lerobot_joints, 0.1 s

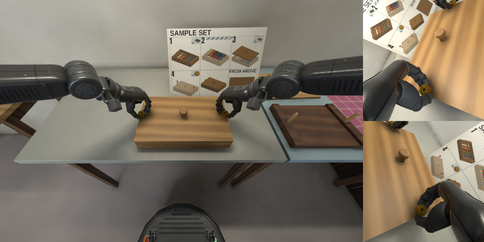R joints 141 46 -143 114 101 -25 12, 497 -172 78, -1 0 -100, 72 70 0, 20, tips 16 28 124, 24 63 125, 5 63 125, -10 43 56, -22 42 51. L joints 128 51 -125 114 91 -36 16, 495 152 78, 0 0 -100, -69 72 0, 19, tips 17 -28 124, 23 -61 125, 7 -64 125, -10 -43 56, -22 -42 51. Torso joints 179. Base. Head 0 43. Camera 157 -1 472, 60 0 -80, 0 -100 0
{"right_j1.pos": 140.9, "right_j2.pos": 45.6, "right_j3.pos": -143.5, "right_j4.pos": 114.1, "right_j5.pos": 101.2, "right_j6.pos": -24.6, "right_j7.pos": 12.3, "right_grip.pos": 21, "right_thumb_x.pos": 15.7, "right_thumb_y.pos": 28.4, "right_thumb_z.pos": 124.2, "right_index_x.pos": 24.2, "right_index_y.pos": 63.3, "right_index_z.pos": 125.3, "right_middle_x.pos": 5.4, "right_middle_y.pos": 63.0, "right_middle_z.pos": 125.0, "right_ring_x.pos": -10.4, "right_ring_y.pos": 43.2, "right_ring_z.pos": 55.9, "right_little_x.pos": -22.1, "right_little_y.pos": 42.1, "right_little_z.pos": 50.8, "left_j1.pos": 127.8, "left_j2.pos": 51.1, "left_j3.pos": -125.0, "left_j4.pos": 114.4, "left_j5.pos": 91.0, "left_j6.pos": -35.9, "left_j7.pos": 16.3, "left_grip.pos": 20, "left_thumb_x.pos": 17.2, "left_thumb_y.pos": -28.5, "left_thumb_z.pos": 124.4, "left_index_x.pos": 23.1, "left_index_y.pos": -61.4, "left_index_z.pos": 124.9, "left_middle_x.pos": 6.8, "left_middle_y.pos": -64.5, "left_middle_z.pos": 125.3, "left_ring_x.pos": -10.4, "left_ring_y.pos": -43.3, "left_ring_z.pos": 55.8, "left_little_x.pos": -22.0, "left_little_y.pos": -41.7, "left_little_z.pos": 50.9, "t1.pos": 179.3, "forward.pos": 0.0, "left.pos": 0.0, "turn_left.pos": 0.0, "pan.pos": -0.1, "tilt.pos": 43.1}

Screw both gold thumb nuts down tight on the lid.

{"right_j1.pos": 143.1, "right_j2.pos": 43.2, "right_j3.pos": -144.9, "right_j4.pos": 118.6, "right_j5.pos": 78.0, "right_j6.pos": -27.9, "right_j7.pos": 48.1, "right_grip.pos": 5, "right_thumb_x.pos": 17.8, "right_thumb_y.pos": 38.4, "right_thumb_z.pos": 121.8, "right_index_x.pos": 23.4, "right_index_y.pos": 58.0, "right_index_z.pos": 123.3, "right_middle_x.pos": 5.4, "right_middle_y.pos": 56.7, "right_middle_z.pos": 122.6, "right_ring_x.pos": -10.7, "right_ring_y.pos": 42.7, "right_ring_z.pos": 55.7, "right_little_x.pos": -21.5, "right_little_y.pos": 41.7, "right_little_z.pos": 51.1, "left_j1.pos": 119.4, "left_j2.pos": 53.3, "left_j3.pos": -114.5, "left_j4.pos": 108.7, "left_j5.pos": 105.2, "left_j6.pos": -41.9, "left_j7.pos": -11.2, "left_grip.pos": 5, "left_thumb_x.pos": 12.5, "left_thumb_y.pos": -37.6, "left_thumb_z.pos": 121.4, "left_index_x.pos": 22.1, "left_index_y.pos": -54.5, "left_index_z.pos": 122.8, "left_middle_x.pos": 6.6, "left_middle_y.pos": -61.2, "left_middle_z.pos": 124.3, "left_ring_x.pos": -10.7, "left_ring_y.pos": -42.8, "left_ring_z.pos": 56.2, "left_little_x.pos": -21.4, "left_little_y.pos": -41.2, "left_little_z.pos": 51.9, "t1.pos": 177.7, "forward.pos": 0.1, "left.pos": 0.0, "turn_left.pos": 0.0, "pan.pos": -0.2, "tilt.pos": 43.1}
